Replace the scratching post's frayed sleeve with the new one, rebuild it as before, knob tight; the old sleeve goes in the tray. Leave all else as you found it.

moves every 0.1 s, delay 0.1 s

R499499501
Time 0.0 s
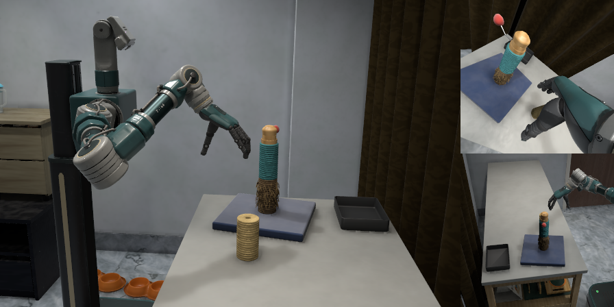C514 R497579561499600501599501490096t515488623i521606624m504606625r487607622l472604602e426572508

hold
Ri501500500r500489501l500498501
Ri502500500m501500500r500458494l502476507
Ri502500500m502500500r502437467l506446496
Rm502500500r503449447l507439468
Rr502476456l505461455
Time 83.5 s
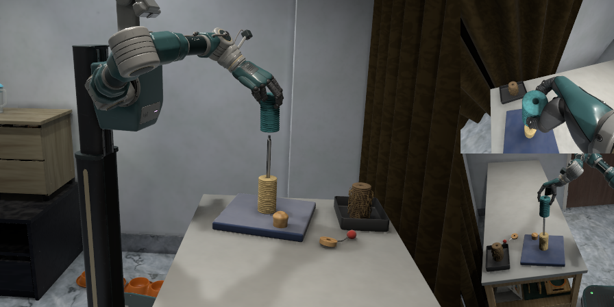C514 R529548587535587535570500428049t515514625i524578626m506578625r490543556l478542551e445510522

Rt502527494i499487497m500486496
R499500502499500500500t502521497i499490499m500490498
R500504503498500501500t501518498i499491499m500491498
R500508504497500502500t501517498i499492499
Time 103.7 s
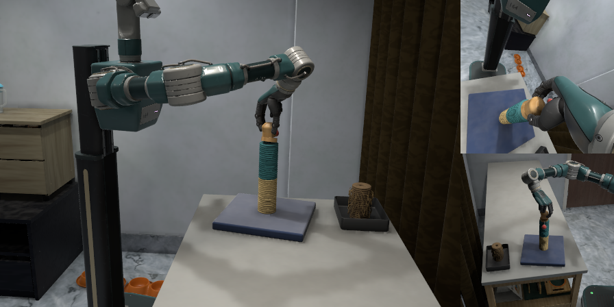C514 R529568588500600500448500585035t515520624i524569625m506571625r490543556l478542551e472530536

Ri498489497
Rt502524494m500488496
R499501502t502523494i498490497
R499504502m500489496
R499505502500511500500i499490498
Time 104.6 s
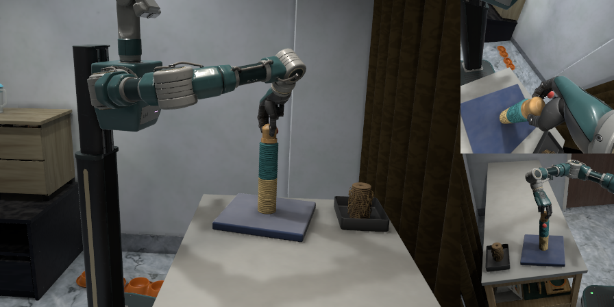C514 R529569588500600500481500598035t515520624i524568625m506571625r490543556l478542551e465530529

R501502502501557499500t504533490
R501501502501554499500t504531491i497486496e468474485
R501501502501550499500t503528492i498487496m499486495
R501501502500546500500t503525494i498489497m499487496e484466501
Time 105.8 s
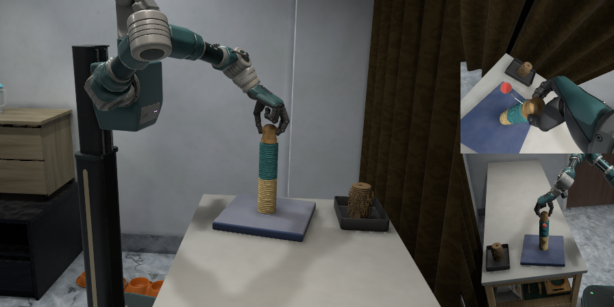C514 R531569588500600501593500463035t515520624i524569625m506571625r490543556l478542551e457498537

R499501499499556501500i498487496m499486495e531487545
R498502499499556501500t503532490i498486496m499485495
R498502499500557501500t502530491e529500541
R497502499500557501500t502529492i498487497m500486496
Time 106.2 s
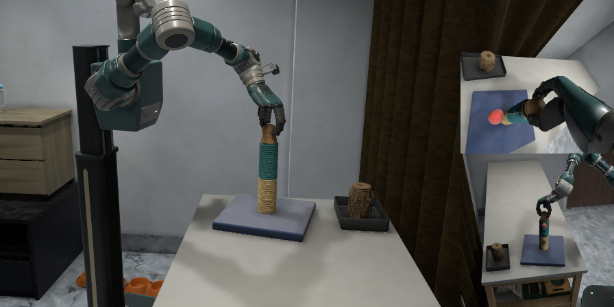C514 R531569587501600500550500413035t516520624i524569625m506571625r490543556l478542551e466494550

R497502499500552501500t502527493i498488497m500487496
R497502500500533501500t502526493i498489497m500488496
Rt501524494i498490497m500489497
Rt501522495i498491498m500490497
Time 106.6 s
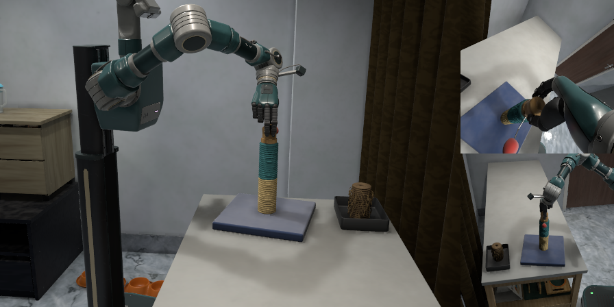C514 R531569587501600500486500401035t516520624i524569625m506571625r490543556l478542551e474497560

Rt501521495
Rt501520496m500491498
R498502501500498501500t500510498i499496499m500496499
R498502501500495501500t499500500i501500500m500500501
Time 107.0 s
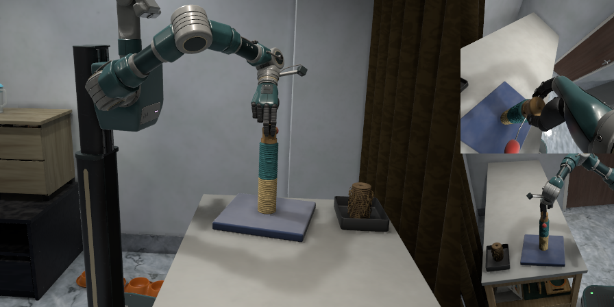C514 R531569587501600500484500401035t516519624i524569625m506571625r490543556l478542551e475497560

R498502501500481501500t500499500i500501500m500501500e493495493
R498501501500461501500t500499500i500502500m500502500
R498498502500447500500t500499500i500503500m500503500
R499498502500441500500t499498500i500504500m500504500e472498460
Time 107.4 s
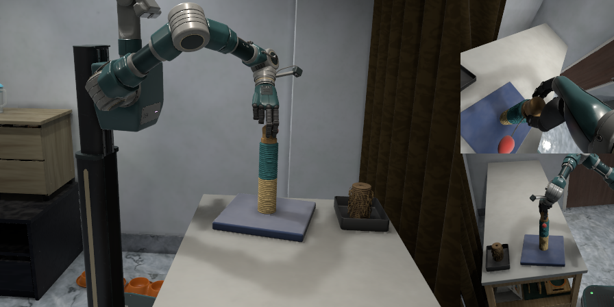C514 R530570587500600500519500402040t516516624i524570625m506572625r490543556l478542551e469495554

R500498502500440500500t499495500i500508500m500506500r500499502l500499501
R500499502500440500500t499497500m500505500r500498506l501498505e468510454
R499498503500441500500t499499500r500498504l500499504
R499498503500441499500r500497504l501498504e467522456
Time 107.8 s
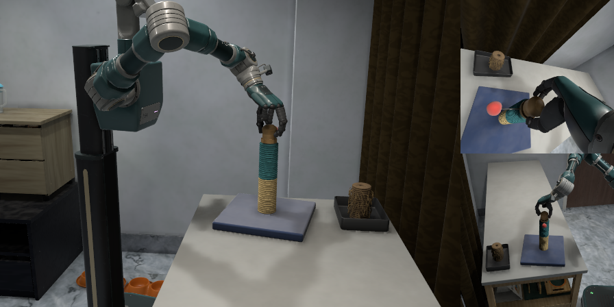C514 R531570587499600500584500446050t515513624i524578625m506578625r490541559l478540554e457498537

R499498502500444499500t500501500r500499505l501498503
R500499501500448499500t500501500m501501500l501499503
R500499502500452499500
R500499502501455499500r500500502l500500501
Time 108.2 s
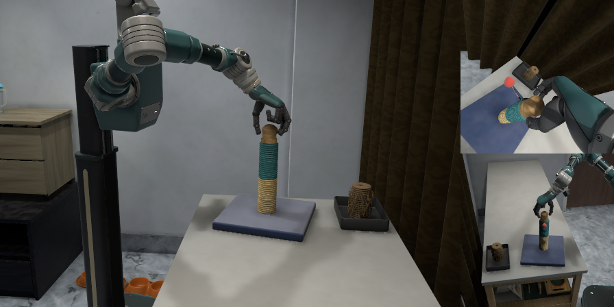C514 R530569587499600499599501517050t515514624i524579625m506579625r490540565l479538558e448508524

R500498502501456500500l500500501
R500498501500456500500
R500499501500455500500
R499500501501453500500
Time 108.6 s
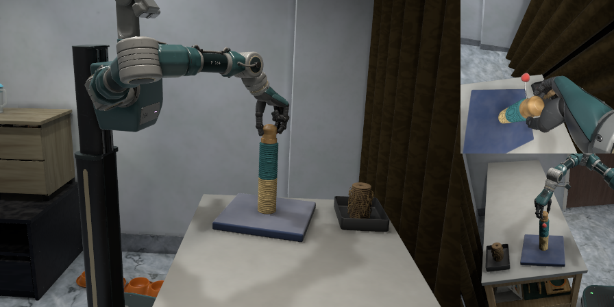C514 R530569588499600499576501565050t515514624i524579625m507579625r490540566l479538559e449516521

R499500502500449500500
R499500502500445500500e534520519
R499500503500442500500
R498499502500441500500e541508534
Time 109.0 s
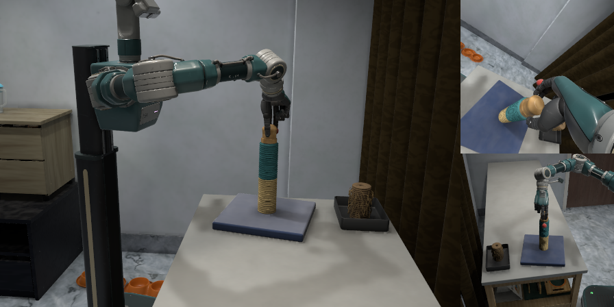C514 R530569588500600500518500598050t515514624i524579625m507580625r490540566l479539559e459527524

R498499502499441500500
R498499502499442500500
R498500502499459501500e528501533
R499500501499480501500
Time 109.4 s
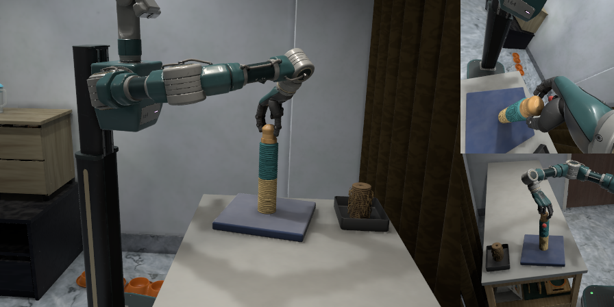C514 R530569588500600501434499575050t515514624i524579625m507580625r490540566l479539559e476530541

hold
hold
hold
Rt500505500i500496500m500495500
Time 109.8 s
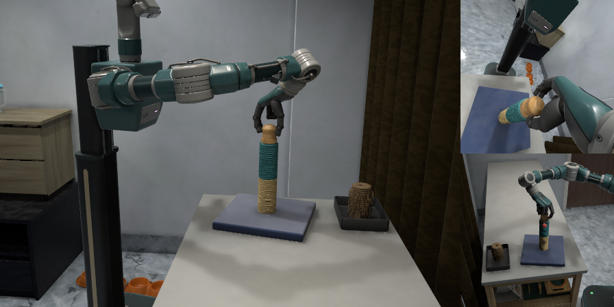C514 R530569588500600501428499569050t515514624i524579625m507580625r490540566l479539559e477529542

Ri500495500
Rt500505500i500495500m500495500
Rt500504500i500495500m500495500
Rt500501500i500499500m500499500
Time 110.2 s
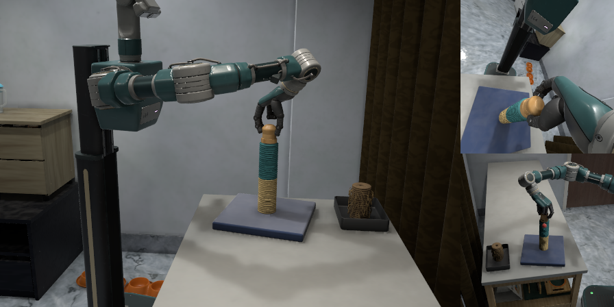C514 R530569588500600500428499570041t515518625i524574625m507574625r490540566l479539559e477529543

Rt501515497i499494499m499494498r500501499l500501499
Rt503532490i498486496m499486494r500500497l501501498
Rt505544481i497479493m499479491l501500497
R499499502500509499500t504542482r500500497l501500497
R499498502500529499500t504543482i498477493m499478492r500500497e484499479
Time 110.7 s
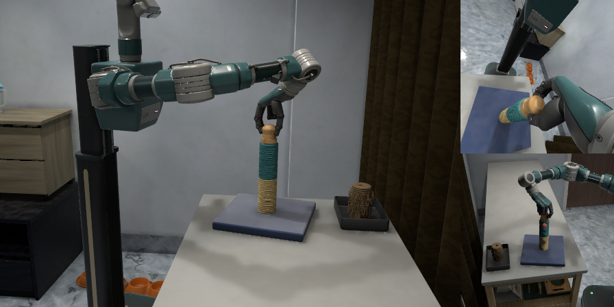C514 R530569588499600500428500570035t515522624i523572625m506571624r490540564l479539557e477529542

R499498502500548500500t504541483m500479492r500500497l500500498
R499498502500557500500t503538486i498480495m500482494r500500497l500500498e463495462
R500498502500558500500t503532489i498484496m500485495r500500497l500501498
R500498501500558499500t502524494i498489498m499489497l500501498
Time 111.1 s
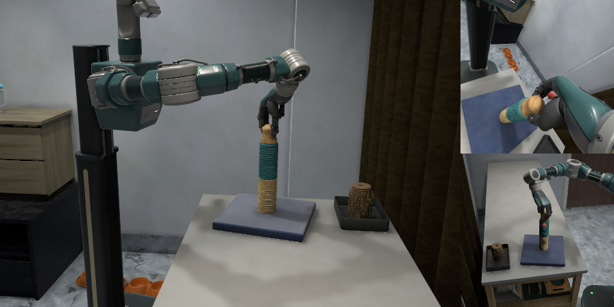C514 R530569588499600499484501599034t514522624i525571625m507571625r491540560l479539554e463527528

R500498502501557499500t502517496i498492498m500492498r499501497l500501498e462484475
R500498502501554499500t501512498i498494499m500494499
R500498502501550499500t501509498i499496499m500496499l500501499e473466493
R500498502500547499500t501511498i499495499m500495499r500502499
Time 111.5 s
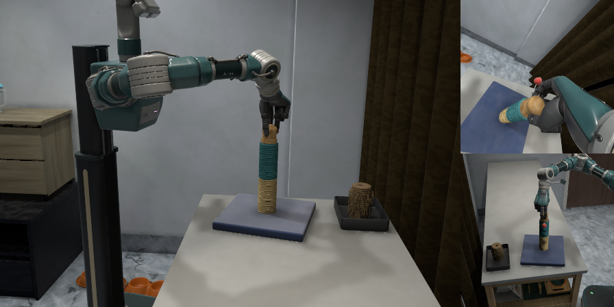C514 R530569588499600500557501582036t514520624i524571625m506571625r490541557l479541552e450519521

R500497501500544499500t502518496i499492499m500492498
R500498502501543500500t503528492i498487497m500487496
R500498501501543500500t504533490i498484496m499485495
R500498502500544500500t503531490i498486496m499486495e510487512
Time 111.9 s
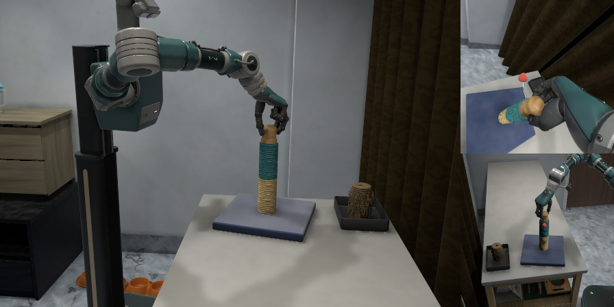C514 R530569588500600500591500542036t515520624i524571625m506571625r490542556l478541551e447509523

R500497502500547500500t503530491i498485496
R500498501500552500500t503527493i498487497m500487496
R500498501500557500500t504524493i498488497m500489496
R499498501500559500500t503521495i498490498m500491497r500501499e533480543
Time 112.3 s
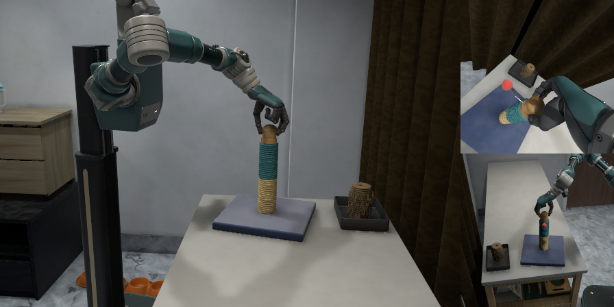C514 R530569587500600500595500470035t514520624i524571625m506571625r490542556l478541551e456501534

R499498501500559501500t503517497i499492499m500492498
R499498501500559501500t503516497i499493498m500493498e532490546
R499499501500559501500t502515497i499493498m500494498e529493547
R498499501500559501500t502513498i499494499
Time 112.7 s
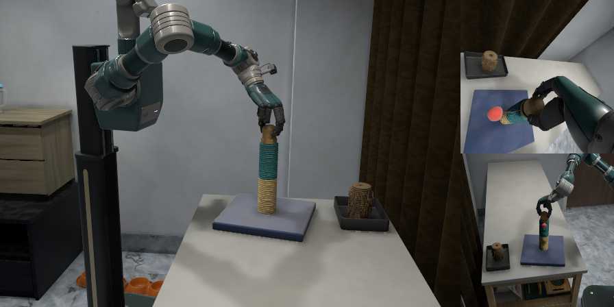C514 R530569587500600501553500415036t514520625i524571626m506571626r490543556l478541551e466496547

R498499501500559501500t502515497e525505537
R498499501500559502500t503520495i499491498m500491497
R498499501500547502500t503521495
R498499501500526501500t503520496
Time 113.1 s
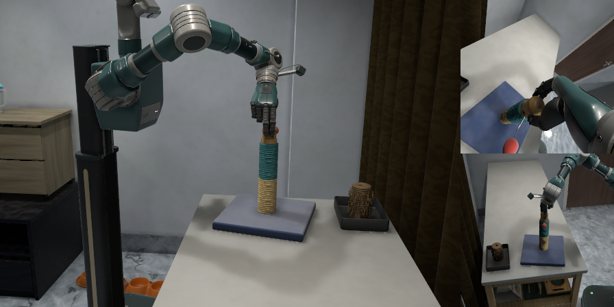C514 R530569587501600500467500406036t514520625i524571626m506571625r490543556l478541551e477499563

hold
R498499501t504521495i498490498
R498499501501500501500
Rt502516497i499493498m500493498
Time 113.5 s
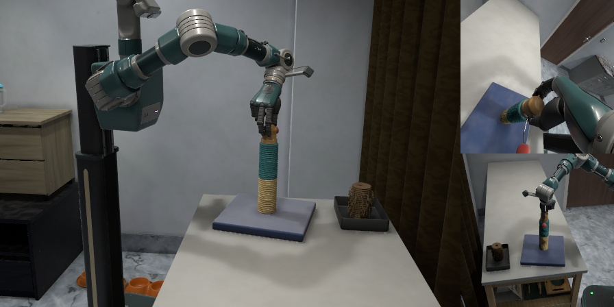C514 R530569587501600499455500411036t515520625i524571625m506571625r490543556l478541551e478499564

R499499501500497501500t500505499i500497499m500498499
R499499501500492500500t499499500i501500500m500501500
R499499501500474500500t499499500i500501500m500502500e492492492
R499499501500456500500t499499500i500502500m500502500
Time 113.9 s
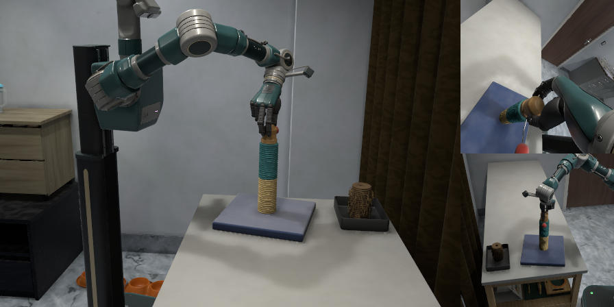C514 R530569587500600500462500408039t515518625i524572625m506572625r490543556l478541551e476498562

R499498502500445500500t499498500i500503500m500503500
R500499502500443499500t500495500i500506500m500506500r500499501l500499501e476493468
R500499502500443499500i500506500m500506500r500499502l501498503
R500499502500443500500t500498500r500498506l500498505e471502460
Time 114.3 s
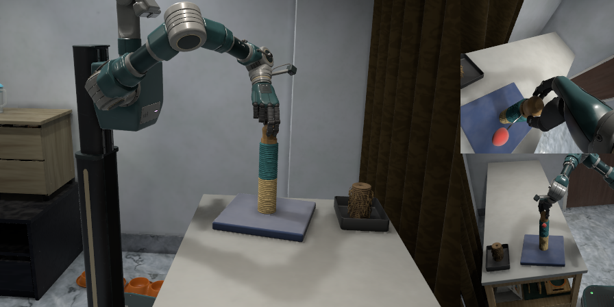C514 R530569587500600500525500403045t514515625i524575625m506575625r490543556l478541551e470495554

R500499502500443500500r500499504
R500499502500443499500t500501500r500497504e468515455
R499500502500443499500r500498503l501500502
R499500501500444499500r500499503e470524461
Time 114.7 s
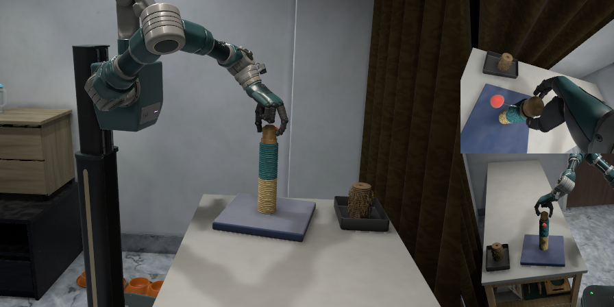C514 R530569587500600500591500458051t515513625i524579625m506579625r490540562l478539556e455500533

R500500501500448500500r500500502l501500502
R500500501500453500500r500500502l500500502
R500500502501456500500r500500502
R500500501501457500500r500501501
